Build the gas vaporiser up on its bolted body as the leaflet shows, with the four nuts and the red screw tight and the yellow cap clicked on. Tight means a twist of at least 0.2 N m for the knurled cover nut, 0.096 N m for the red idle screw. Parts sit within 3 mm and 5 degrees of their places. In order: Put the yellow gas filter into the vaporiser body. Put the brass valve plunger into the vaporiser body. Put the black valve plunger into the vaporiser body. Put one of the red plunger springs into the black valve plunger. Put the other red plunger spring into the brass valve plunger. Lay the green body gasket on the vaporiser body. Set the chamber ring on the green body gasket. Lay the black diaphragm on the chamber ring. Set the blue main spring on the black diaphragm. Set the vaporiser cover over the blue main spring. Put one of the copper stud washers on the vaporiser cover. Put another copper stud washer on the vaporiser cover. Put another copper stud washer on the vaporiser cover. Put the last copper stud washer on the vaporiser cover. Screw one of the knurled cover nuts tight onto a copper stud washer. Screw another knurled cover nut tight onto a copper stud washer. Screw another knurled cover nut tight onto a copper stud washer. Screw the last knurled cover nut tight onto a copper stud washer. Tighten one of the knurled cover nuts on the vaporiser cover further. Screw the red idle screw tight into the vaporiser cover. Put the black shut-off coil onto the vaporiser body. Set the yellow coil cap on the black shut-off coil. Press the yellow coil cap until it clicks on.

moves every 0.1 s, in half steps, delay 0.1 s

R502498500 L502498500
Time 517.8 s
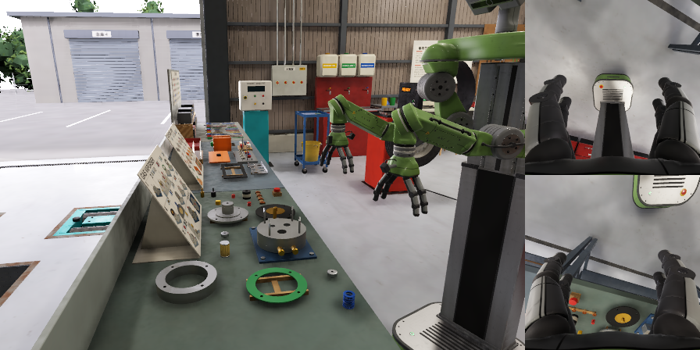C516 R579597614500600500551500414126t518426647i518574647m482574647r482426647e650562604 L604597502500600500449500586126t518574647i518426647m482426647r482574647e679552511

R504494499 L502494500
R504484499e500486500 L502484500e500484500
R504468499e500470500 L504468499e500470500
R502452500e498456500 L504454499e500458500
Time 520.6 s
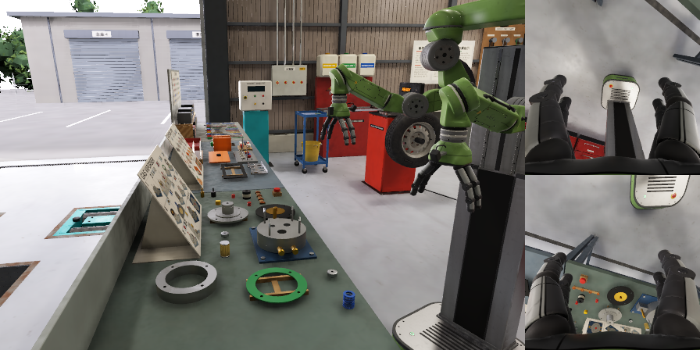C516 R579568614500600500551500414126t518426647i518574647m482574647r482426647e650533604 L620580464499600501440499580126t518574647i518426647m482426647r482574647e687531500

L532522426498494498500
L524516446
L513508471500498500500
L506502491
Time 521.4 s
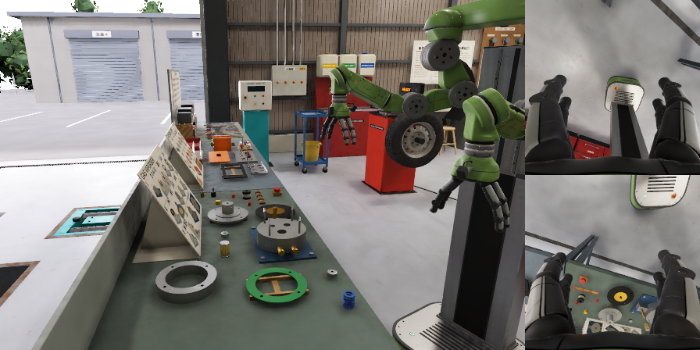C516 R579567614500600500551500414126t518426647i518574647m482574647r482426647e650533604 L626585449500600500437500578126t518574647i518426647m482426647r482574647e688533494

L502498502
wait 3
B501500500
B506498500
L502498500 B512496500
B519494500
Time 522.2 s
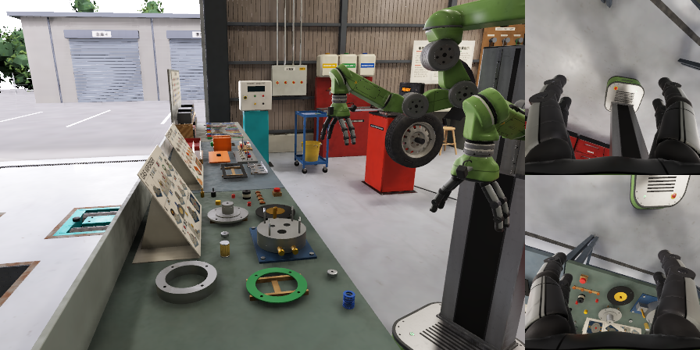C516 R579567614500600500551500414126t518426647i518574647m482574647r482426647e650533604 L625584450500600500437500578126t518574647i518426647m482426647r482574647e687533494

B526492500
B533489500
B538487499
B543486499
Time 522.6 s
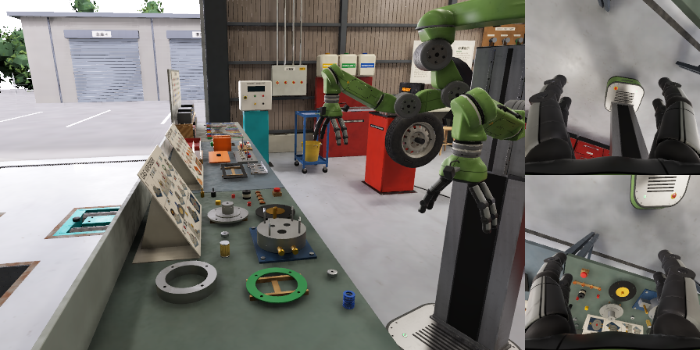C516 R569567611500600500551500414126t518426647i518574647m482574647r482426647e639533602 L615584447499600500437499578126t518574647i518426647m482426647r482574647e677533491

B547485499
B551484500
B554483500
B557482500
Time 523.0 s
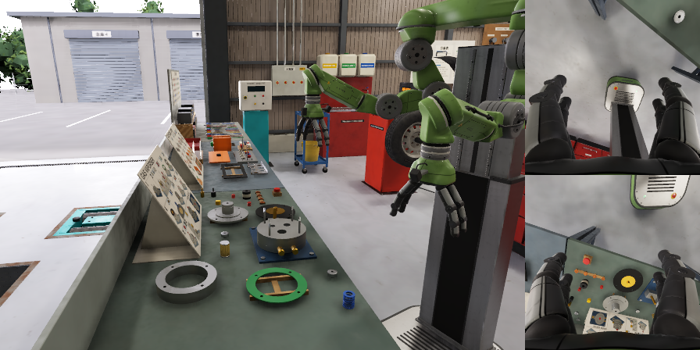C516 R549567607500600500550500414126t518426647i518574647m482574647r482426647e620533598 L595585443500600500437500578126t518574647i518426647m482426647r482574647e657533487

B559481499
B561480499
B562480499
B560481500
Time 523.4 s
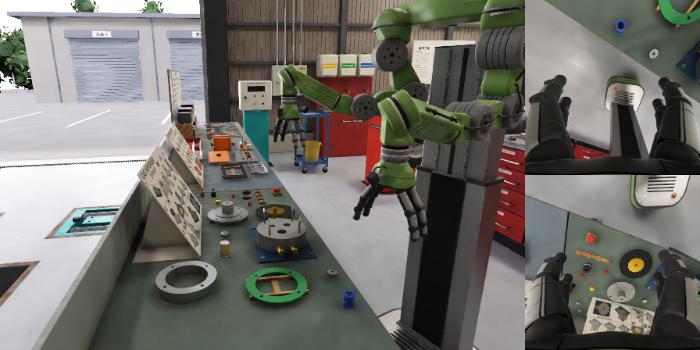C516 R524567602500600500550500414126t518426647i518574647m482574647r482426647e595533592 L570585437500600500438500578126t518574647i518426647m482426647r482574647e632533482

B559481500
L506498501 B557481500
B555482499
B551484499
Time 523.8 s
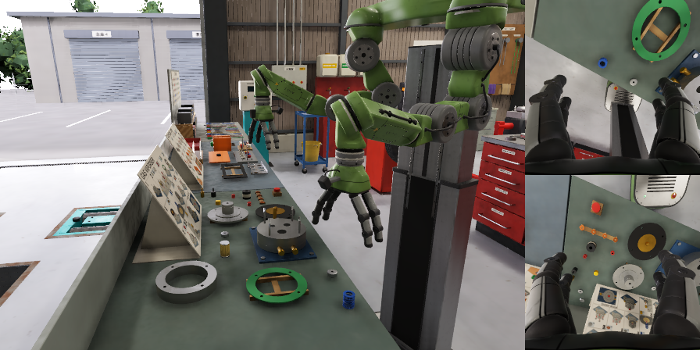C516 R499568596500600500550500414126t518426647i518574647m482574647r482426647e570533587 L545585432500600500438500578126t518574647i518426647m482426647r482574647e608533476

B547485500
B542486500
B537488500
B531490499
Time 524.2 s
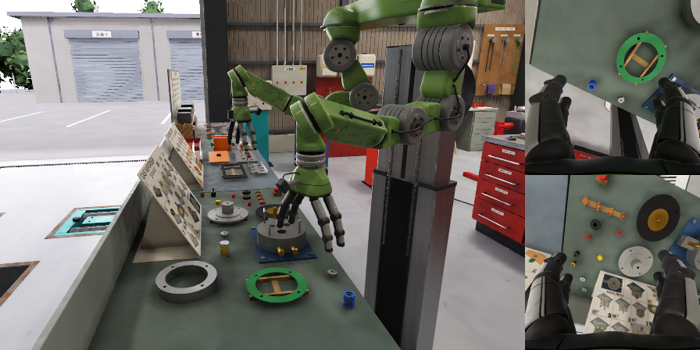C516 R478568592500600500550500413126t518426647i518574647m482574647r482426647e550533582 L524585428500600500438500578126t518574647i518426647m482426647r482574647e587533472

B525492500
B519494500
B512496500
B506498500
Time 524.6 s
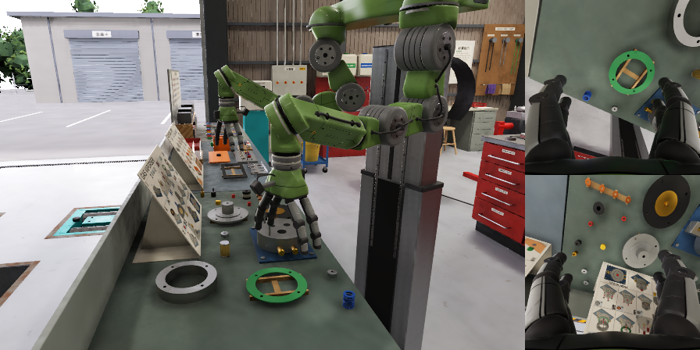C516 R466568590500600500550500413126t518426647i518574647m482574647r482426647e538533580 L512585425500600500438500578126t518574647i518426647m482426647r482574647e575533470

hold
hold
hold
hold
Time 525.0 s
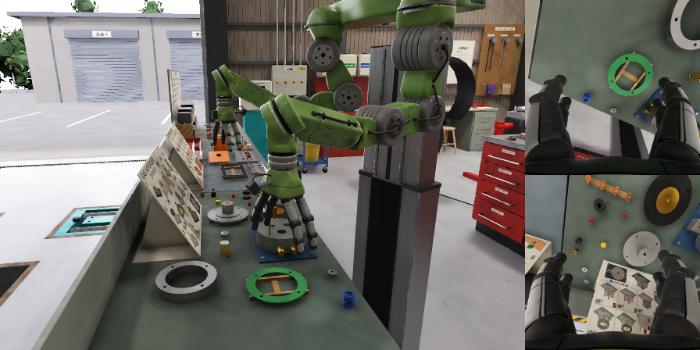C516 R466567590500600500550500413126t518426647i518574647m482574647r482426647e537533580 L512584425500600500438500578126t518574647i518426647m482426647r482574647e575533469

hold
R489512467500490500500t500502500i500498500m500498500r500502500
R483524434500478500500t500508500i500492500m500492500r500508500
R478534411500472500500t500512500i500488500m500488500r500512500
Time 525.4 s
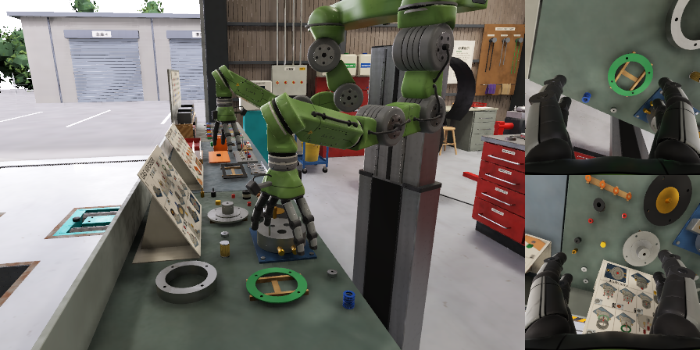C516 R465568587500600500552500415126t518427647i518573647m482573647r482427647e537533579 L512585425500600500438500578126t518574647i518426647m482426647r482574647e574533469

R478538400500470500500t500510500i500489500m500489500r500511500
R481538396500468500500t500508500i500490500m500490500r500511500e481522475
R487538394498466502500t500506500i500489500m500489500r500511500e487512474
R497540393498466502500t500505500i500489500m500489500r500511500e496512472
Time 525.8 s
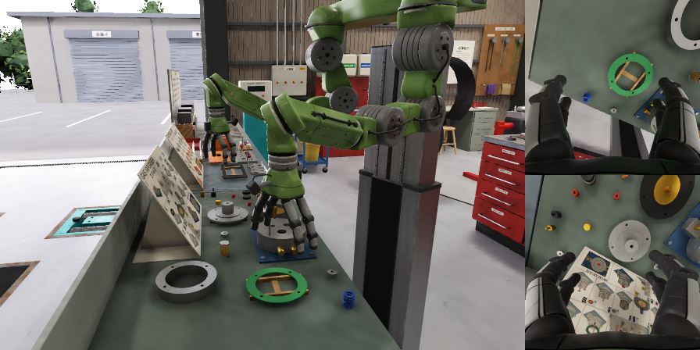C516 R460576568501600501569500428103t518440647i518559647m482559647r482441647e532538575 L512585425500600500438500578126t518574647i518426647m482426647r482574647e574533469

R509542392498468500500t500506500i500489500m500489500r500511500
R518540395498468500500t500507500i500489500m500489500r500511500
R520540396496468501500t500508500i500489500m500489500r500511500
R522540396496466503500t500508500i500489500m500489500r500511500
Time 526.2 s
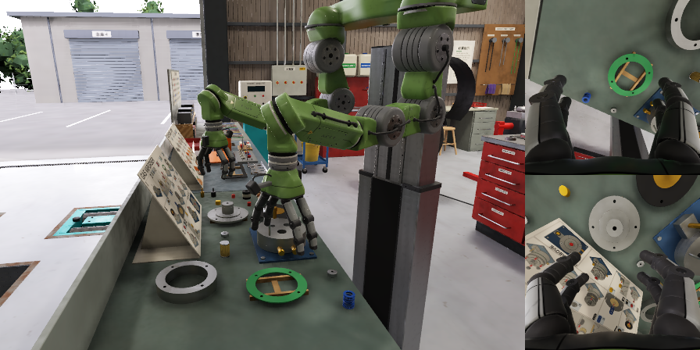C516 R461585546501600501584500446081t518448647i518545647m482545647r482455647e531541569 L512585425500600500438500578126t518574647i518426647m482426647r482574647e574533469

R522540394498466502500t500509500i500488500m500488500r500512500
R522540394498468500500t500509500i500488500m500488500r500511500
R522540396498468500500t500510500i500494500m500494500r500506500
R522540396496468501500t500512499i500496499m500496499r500504499
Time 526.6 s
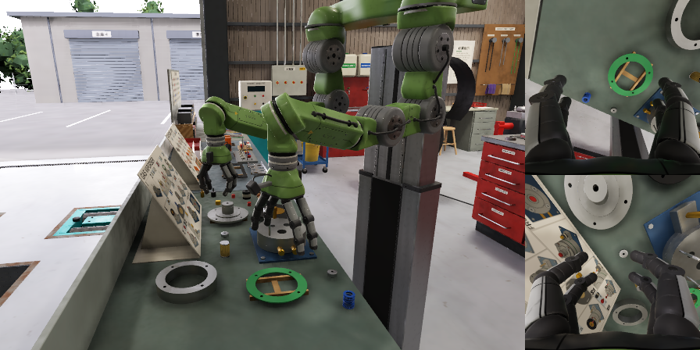C516 R465593524500600501594500467056t518459647i518531647m482531647r482469647e530545562 L512585425500600500438500578126t518574647i518426647m482426647r482574647e574533469

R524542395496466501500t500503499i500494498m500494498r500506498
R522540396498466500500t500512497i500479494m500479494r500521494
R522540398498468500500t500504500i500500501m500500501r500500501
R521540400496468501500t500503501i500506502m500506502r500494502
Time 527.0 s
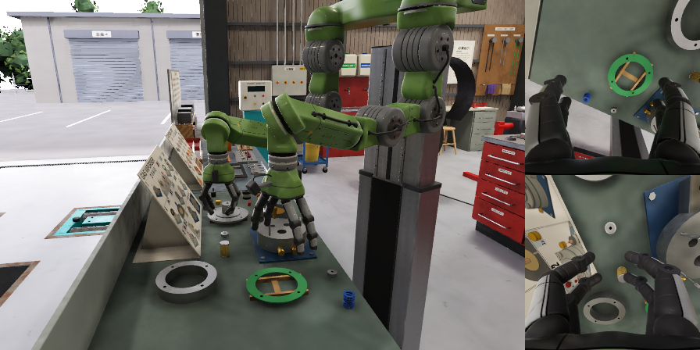C516 R469602502501600501600499490035t518470646i518521645m482521645r482479645e527547552 L512585425500600500438500578126t518574647i518426647m482426647r482574647e574533469

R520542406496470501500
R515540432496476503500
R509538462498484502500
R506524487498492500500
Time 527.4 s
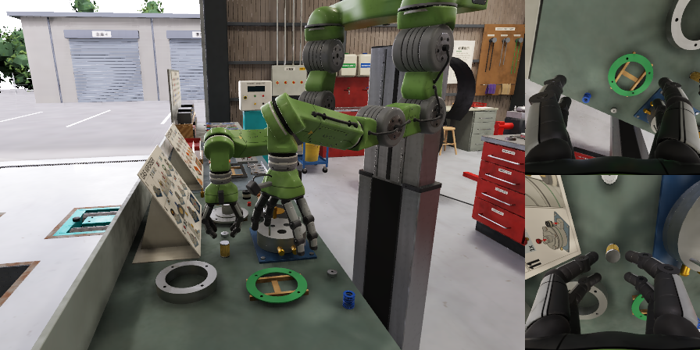C516 R473611483500600501599500511037t518473647i518526647m482526647r482474647e524546541 L512585425500600500438500578126t518574647i518426647m482426647r482574647e575533469

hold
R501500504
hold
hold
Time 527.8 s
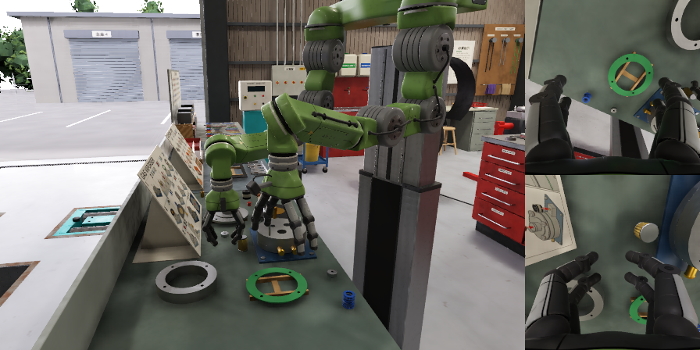C516 R473614481500600501599500514038t518473647i518527647m482527647r482473647e524546539 L512585425500600500438500578126t518574647i518426647m482426647r482574647e575533469

R518492517498524500500
R535488532498550500500
R547486542500564500500
R547488542500564500500
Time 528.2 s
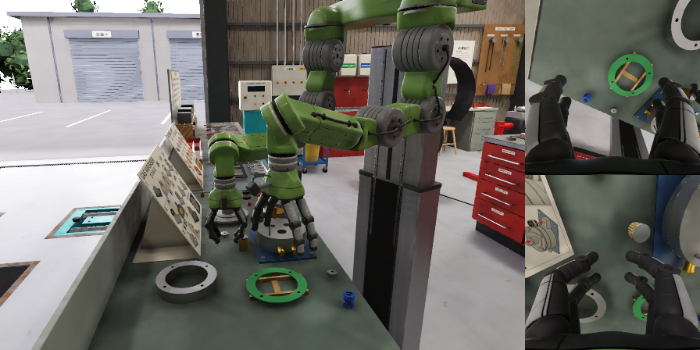C516 R476613484500600500600500498038t518473647i518527647m482527647r482473647e527549543 L512585425500600501438499578126t518574647i518426647m482426647r482574647e575533469

R535502532500552500500 L503498504
R520516520500538500500
R508514509502520500500
hold
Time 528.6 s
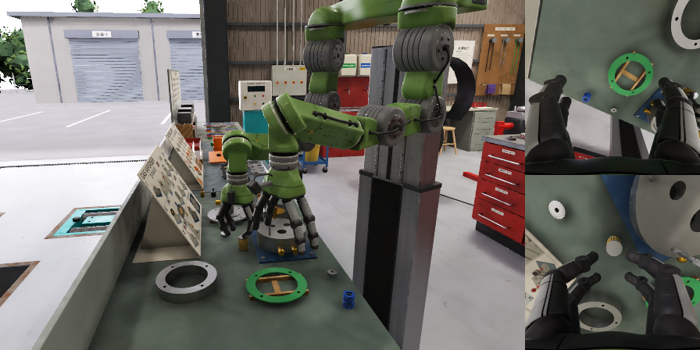C516 R483613490499600499592500462038t518473647i518527647m482527647r482473647e533554550 L512584425500600500438500578126t518574647i518426647m482426647r482574647e575533469

hold
R502500502
R503502504
R503514504
